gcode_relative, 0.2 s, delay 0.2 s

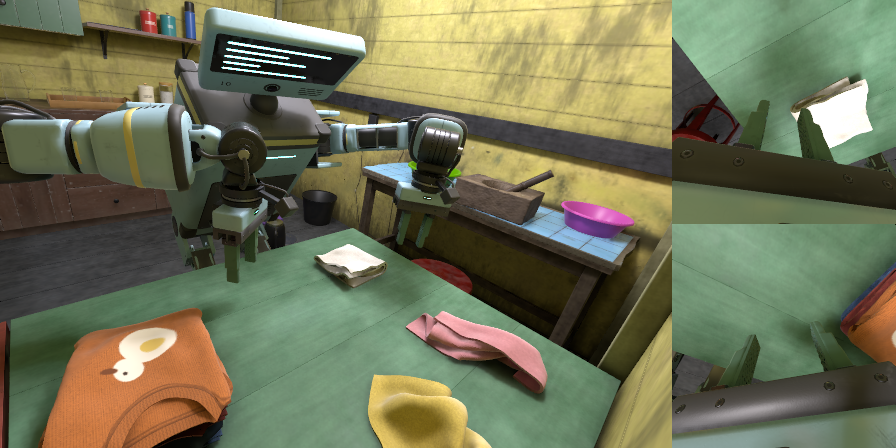R 470 -212 881, 1 0 -100, 64 -77 0, 61. L 573 139 894, -1 -8 -100, -62 -78 7, 35. Base. Camera 934 -439 1203, -66 63 -41, 65 75 12

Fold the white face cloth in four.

T2 G91 G1 X0.4 Y0.1 Z-0.4 A-0.1 B0.1 C-0.4 S34.7
